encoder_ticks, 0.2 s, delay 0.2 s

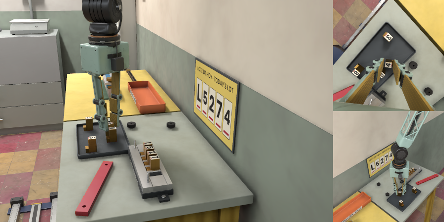R joints 33 46 107 1 27 111, 662 -411 55, 0 0 -100, 57 -82 0, 32. Torso joints 163. Camera -301 -327 443, 90 -25 -35, -27 -96 0
2426,2571,3263,2054,2356,3313,32,163

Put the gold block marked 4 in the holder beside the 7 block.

2426,2572,3263,2054,2356,3314,20,163
